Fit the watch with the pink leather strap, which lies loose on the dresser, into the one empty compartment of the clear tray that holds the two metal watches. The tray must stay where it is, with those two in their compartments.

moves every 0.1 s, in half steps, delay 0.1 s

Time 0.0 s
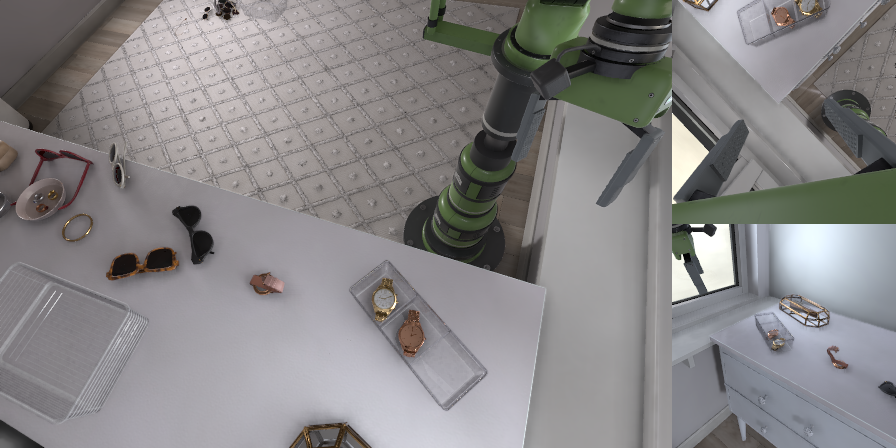C562 R556600312494595468442523578104

hold
R490504499500502502500
R472512496500506506500
R443522489501514510500
R417532485501520514500
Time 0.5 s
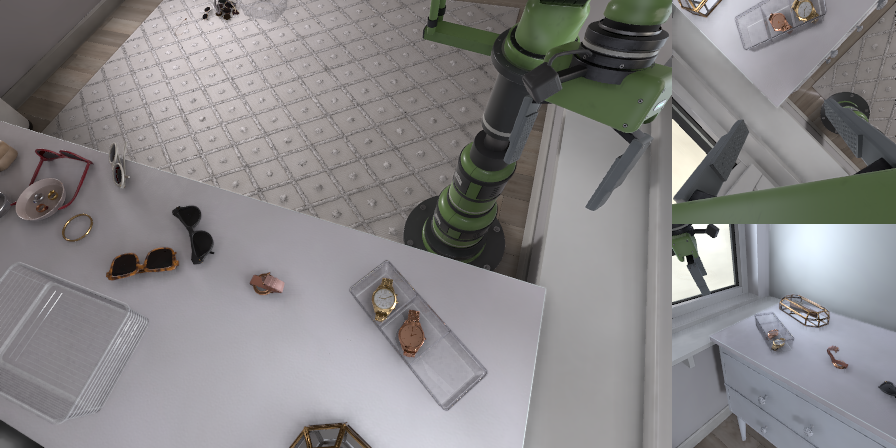C562 R551602311489594469444521580104

R395540482503526518500
R389540482503526520500
R385540480501526520500
R387538482501526520460
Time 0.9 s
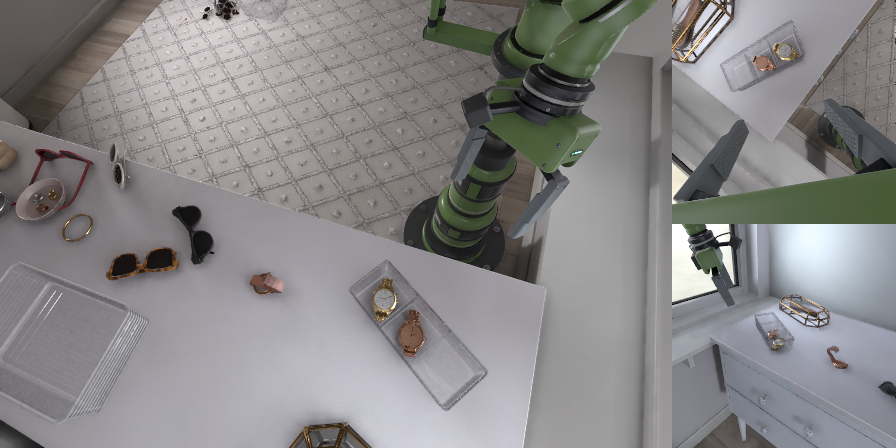C562 R529610308473593474457513589104

R383540483503526518460
R385538480503526518460
R385538480503526518460
R387538482503526520467
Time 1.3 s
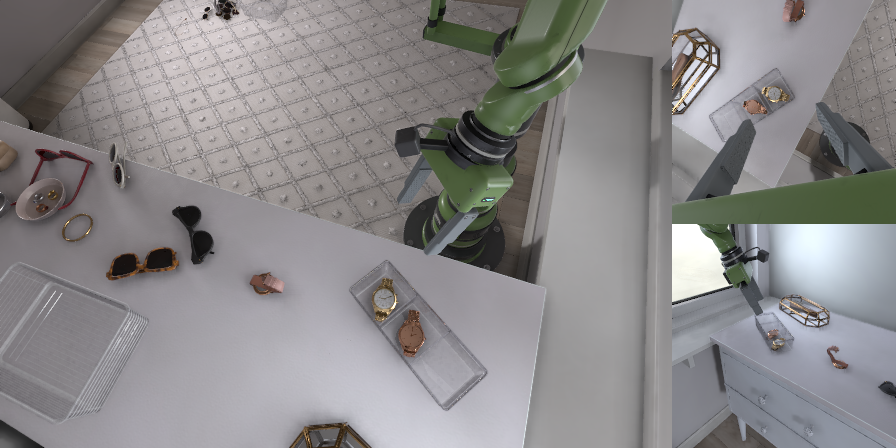C562 R506618304458589482472507596067

R387538484503526520500
R387540484503526520500
R387540484503526522500
R389542484503526522500
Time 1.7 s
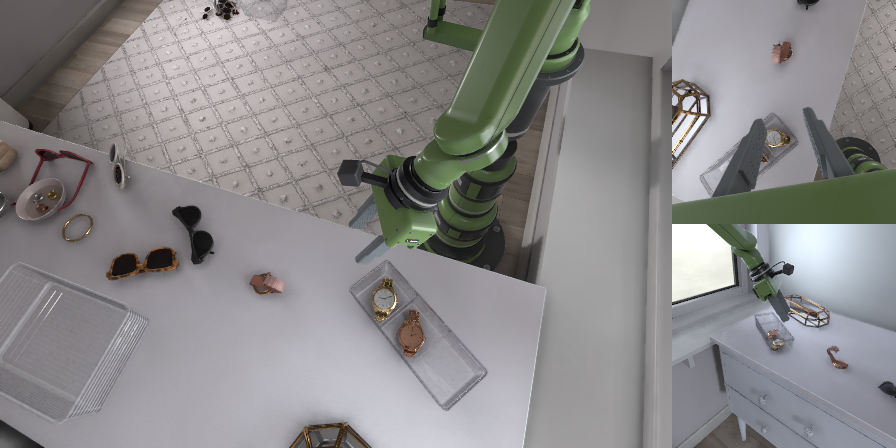C562 R484626301445583493489502599048

R391544486503526522500
R393548488501526522500
R403548489501524522500
R417546491501522520500
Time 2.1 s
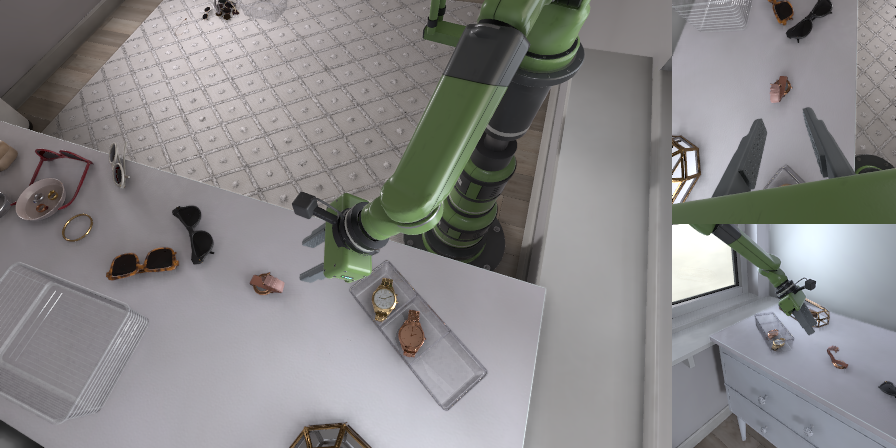C562 R463635299434575505507499600048

R439538491501516516500
R460530496501510512500
R478518497500506508500
R490508499
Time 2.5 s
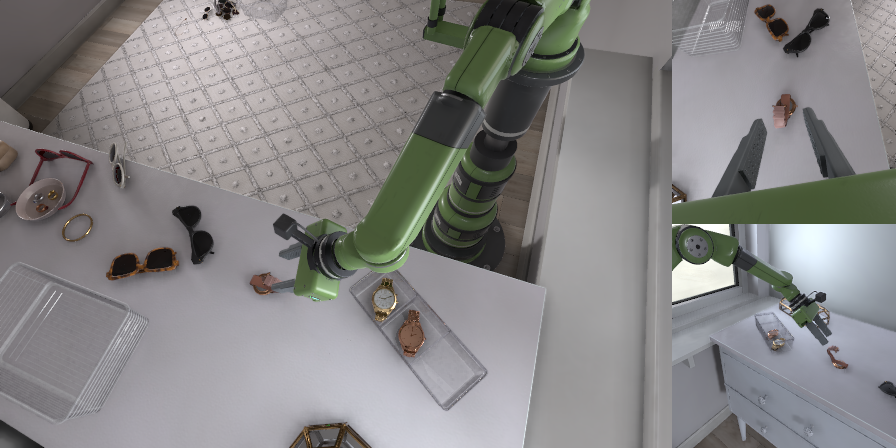C562 R454642298428569512515500599048

hold
hold
hold
R490508499
R480518499
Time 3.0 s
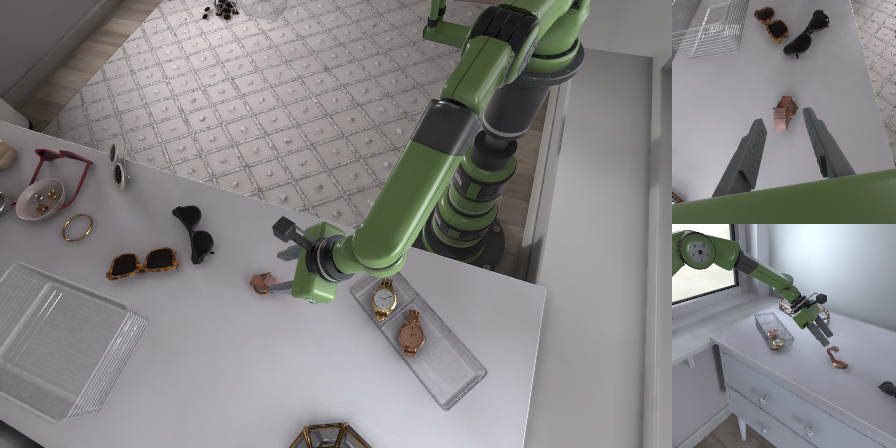C562 R453642298428568512516500599048

R470530502498498500500
R464534502
R464534502
R470528502
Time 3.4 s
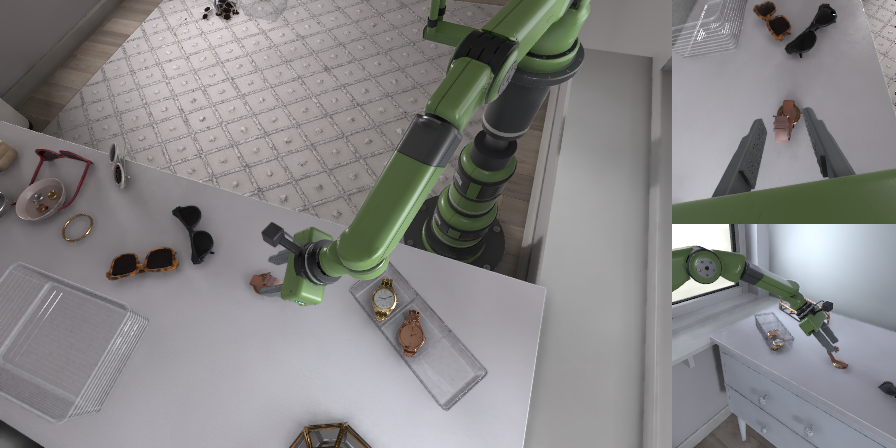C562 R446648298428568510515500599048

R478522501
R484514501
R488510501
R492506500
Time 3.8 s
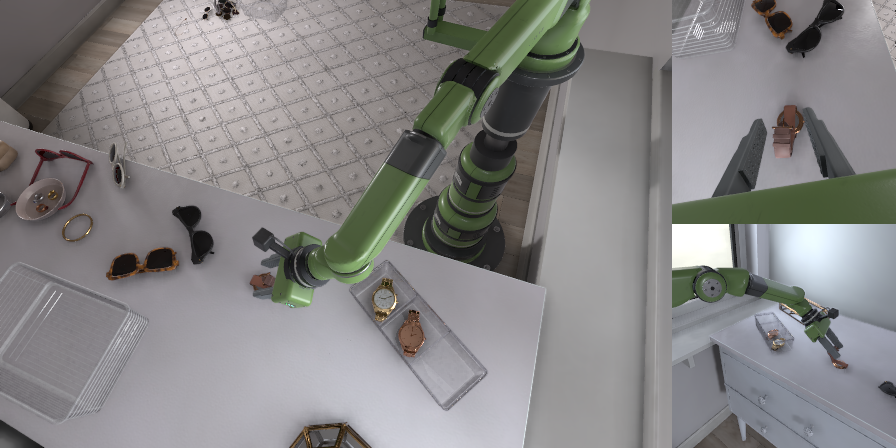C562 R443652299428568510515500599048

hold
hold
hold
R500500500500500500460
R500500500500500500460
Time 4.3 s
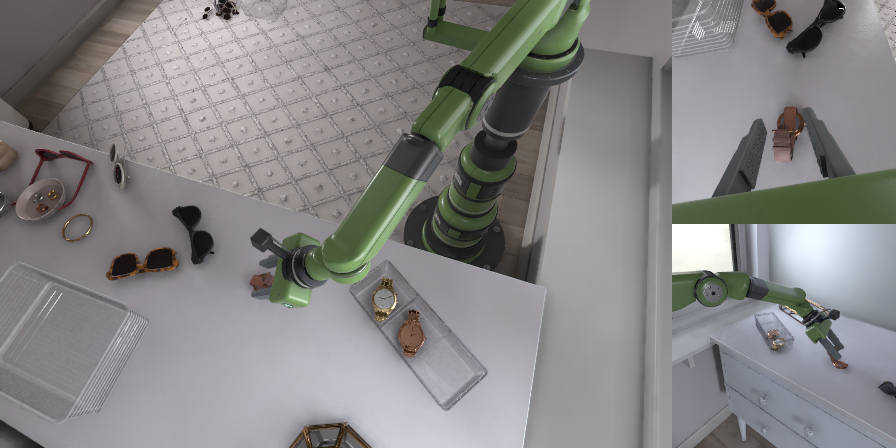C562 R442652299428568510515501599048

R500500500500500500460
R500500500500500500460
R500500500500500500470
hold
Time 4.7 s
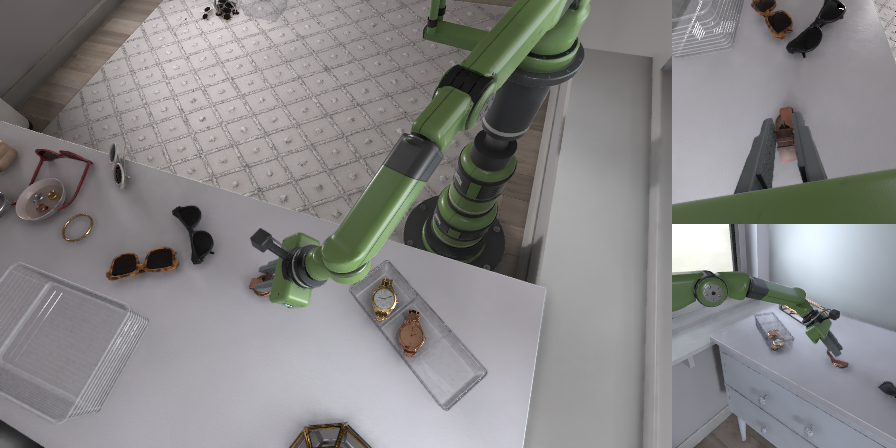C562 R442652299428568510515501599021

hold
hold
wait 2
R496490502
R492478502
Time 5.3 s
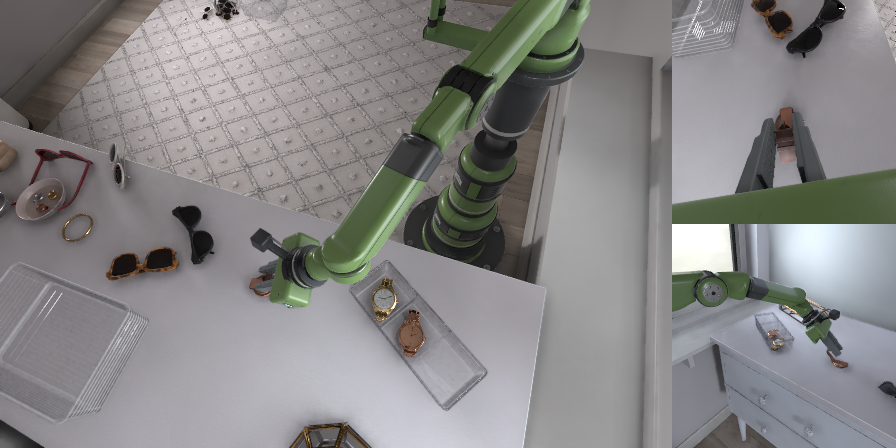C562 R442652299428568510515501599021

R490460505
R492446502
R500430500500498500500
R512422493
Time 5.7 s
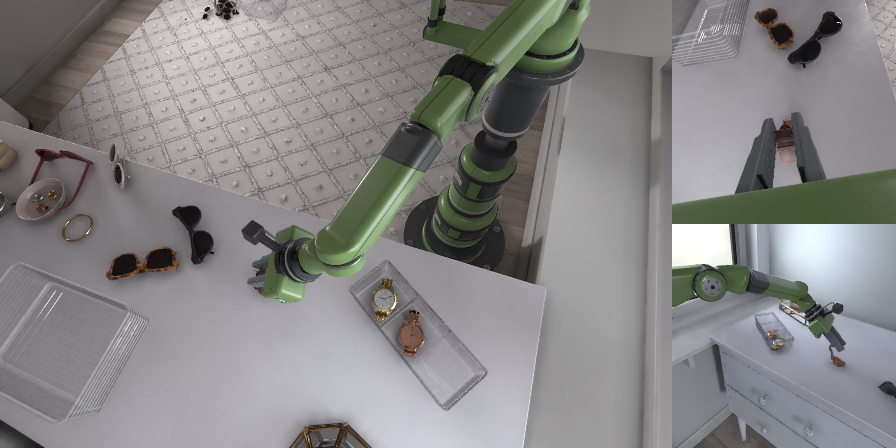C562 R441644299428568510515501599021

R537420480500498500500
R560428469502498498500
R582442459502496498500
R594460455502496498500
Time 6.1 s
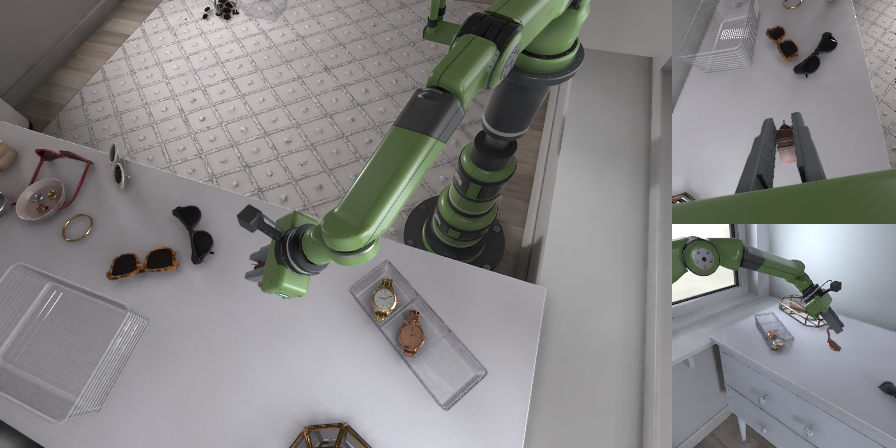C562 R449628295428569509513500599021

R601476450502496498500
R601484448502496496500
R603490448
R603492448500496498500
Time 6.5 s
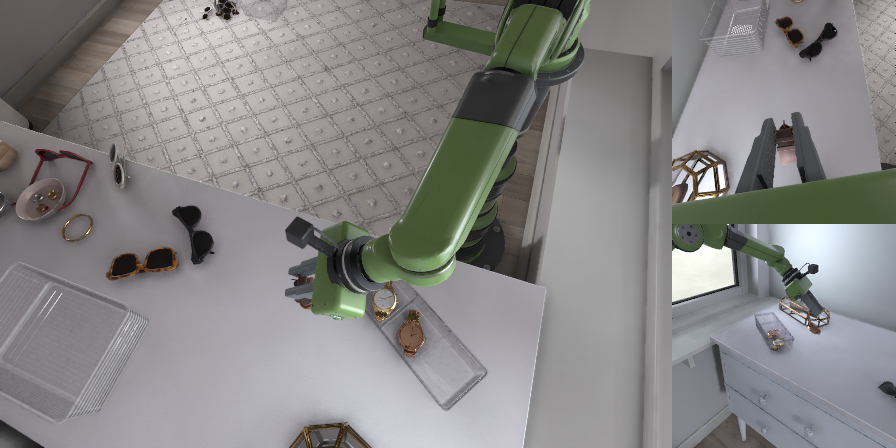C562 R469623285429570508510499600021

R603496448500494498500
R601498448500494498500
R603502446500494498500
R601504446
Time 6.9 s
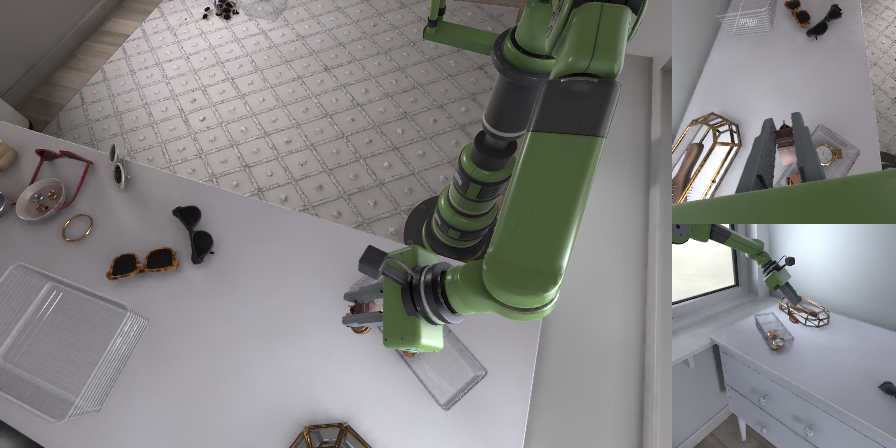C562 R490623274429570505506499600021

R595504451500494500500
R588504455500494500500
R572504462498494500500
R558506469498496498500
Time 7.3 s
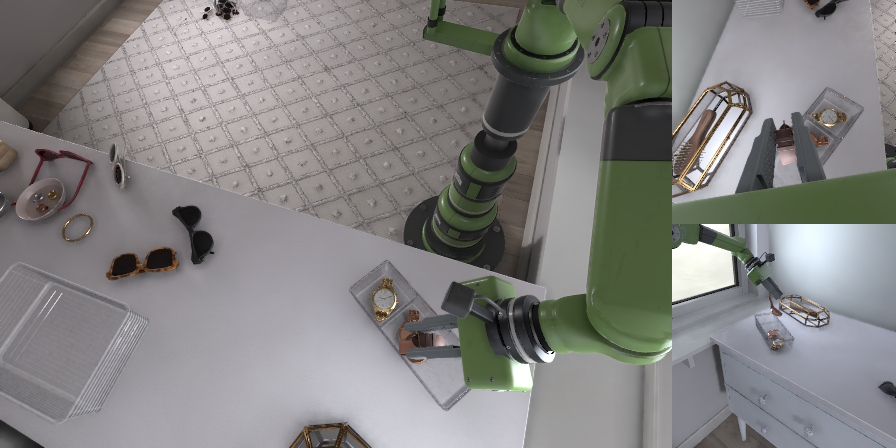C562 R508623264429570503502499600021

R541504478
R529502484498498500500
hold
hold
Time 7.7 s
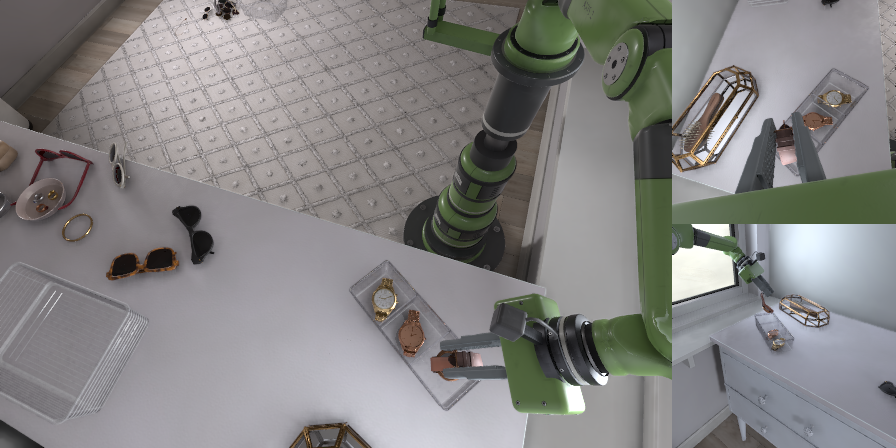C562 R516624260429571500501500600021

R500500500
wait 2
R498514500
R498532500
R498554500502498500500
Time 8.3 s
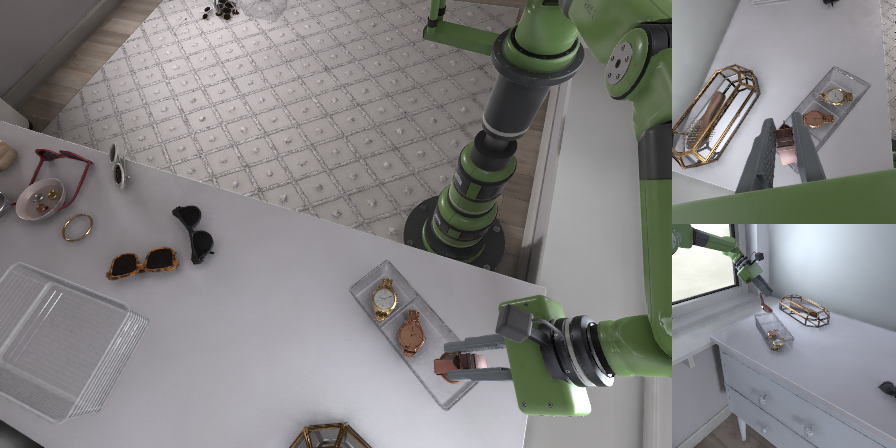C562 R516626260429571500500500600021

R498564500
R500568500
R502560500500500498500
R504548500
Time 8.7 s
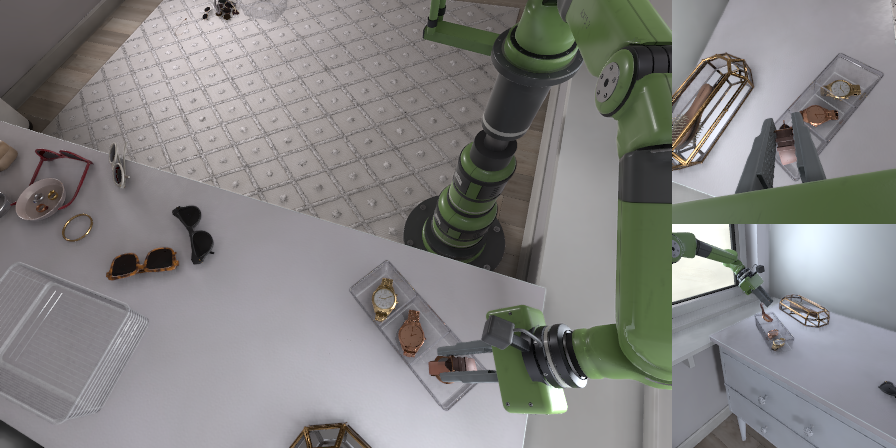C562 R516638260429571500500499600021

R504540500
R508536500
R512532499
R514530499
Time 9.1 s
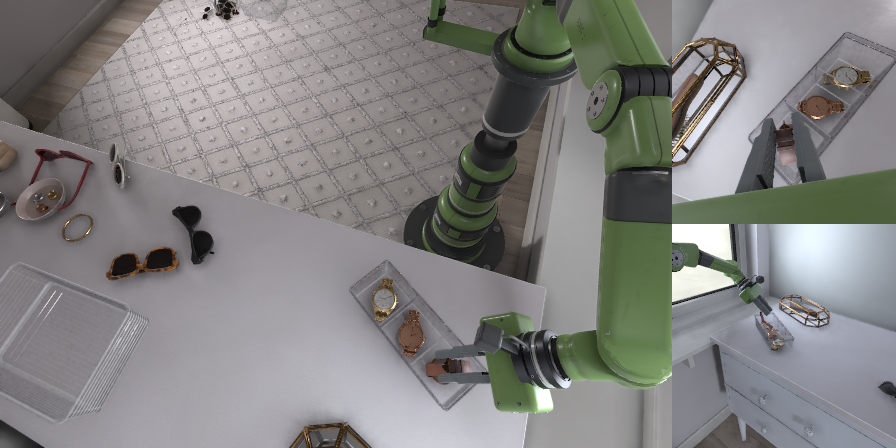C562 R517646260430571500500500600021

R514526499
R512520499
R508514500
R504508500
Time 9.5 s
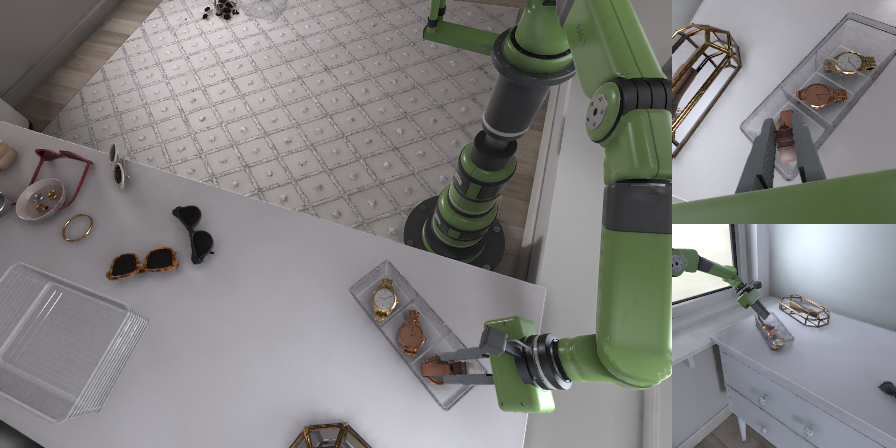C562 R520651260430571500500500600021

hold
hold
hold
R500500500500500500510
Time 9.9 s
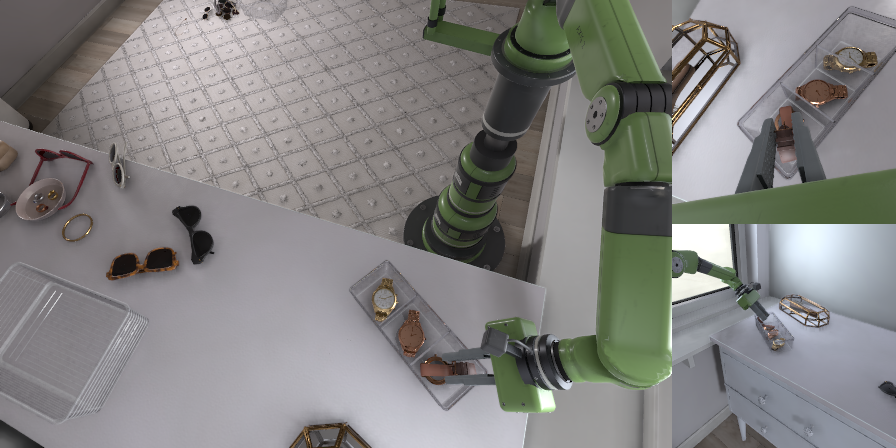C562 R520652260430571500500500600021

hold
hold
hold
R500494500
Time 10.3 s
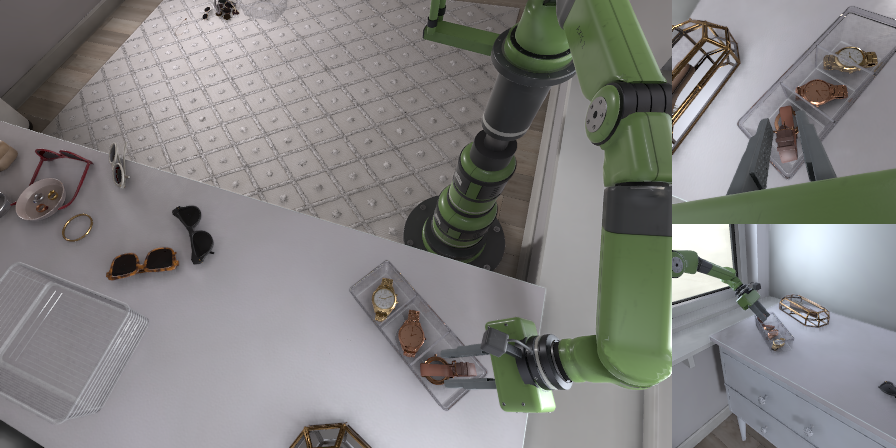C562 R520652260430571500500500600031

R500486500
R500472500
R500460500
R500442500
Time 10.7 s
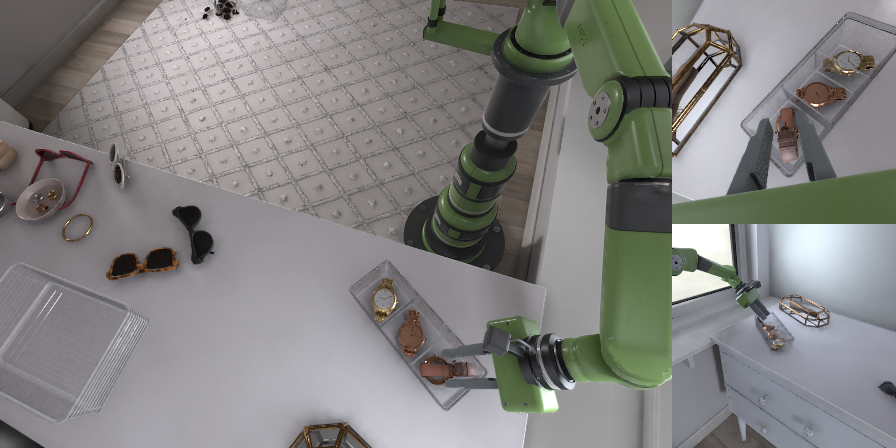C562 R520648260430571500500500600031

R500424500
R500416502500500500540
R500418502500500500540
R500432500500500500540
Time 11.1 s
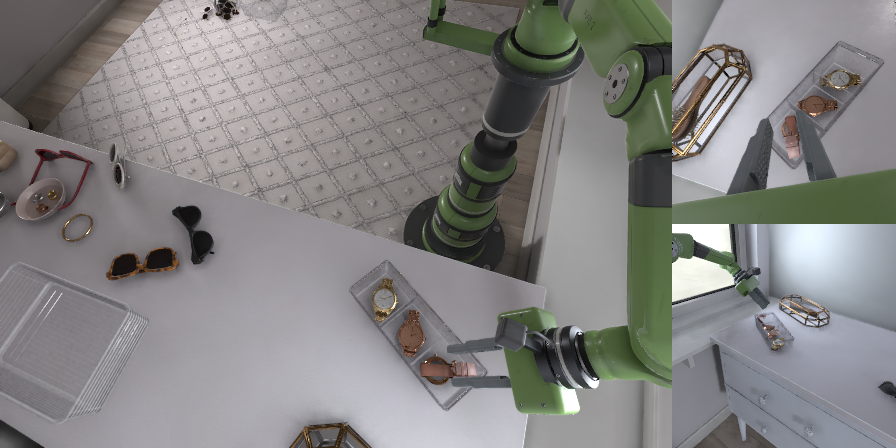C562 R520633260430571500499500600031

R500452500500502500540
R500472500500502500540
R500488500500500502540
R500496500500500502535
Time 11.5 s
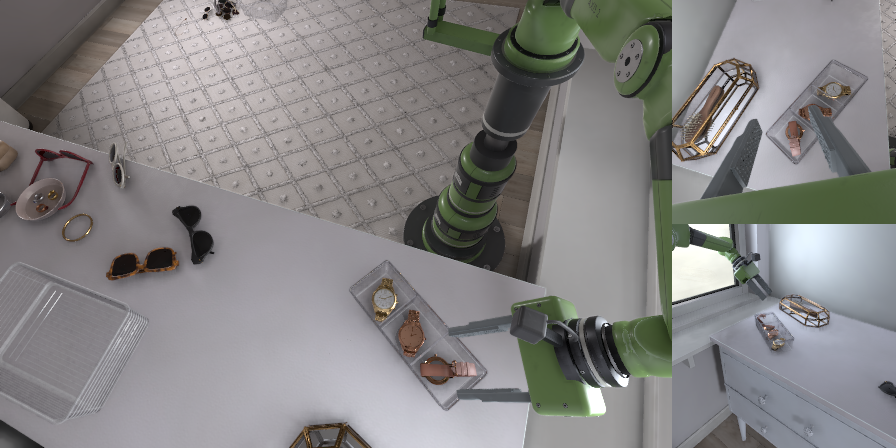C562 R520625260430571500500500600076

R500500500500500500500
hold
hold
hold
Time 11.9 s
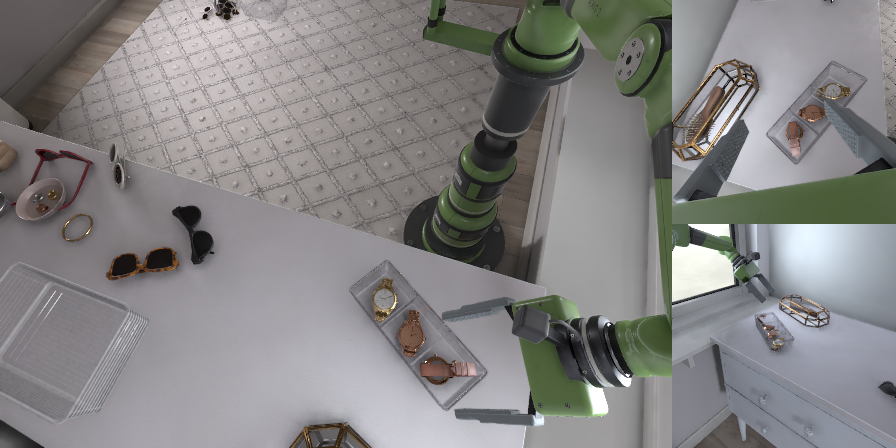C562 R520624260430571500500500600104

hold
hold
hold
hold
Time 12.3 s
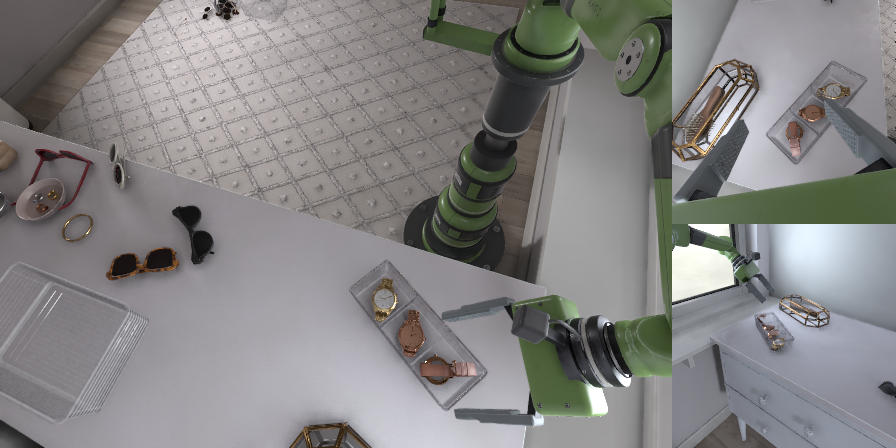C562 R520624260430571500500500600104

hold
hold
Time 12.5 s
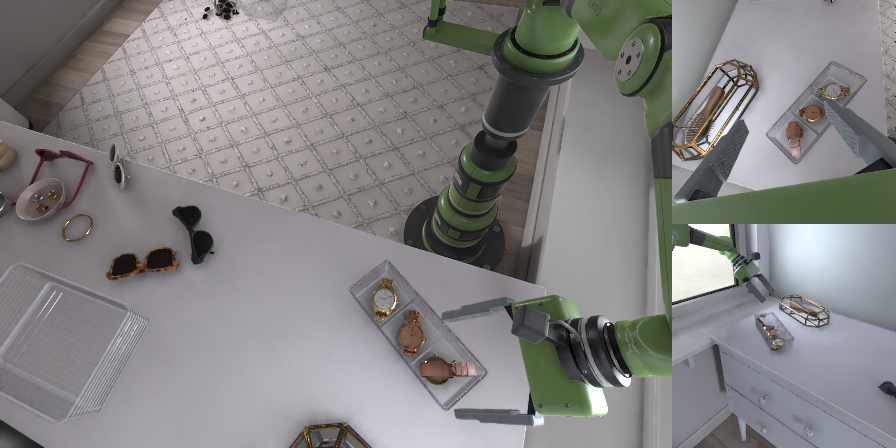C562 R520624260430571500500500600104

hold
hold
hold
hold
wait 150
done
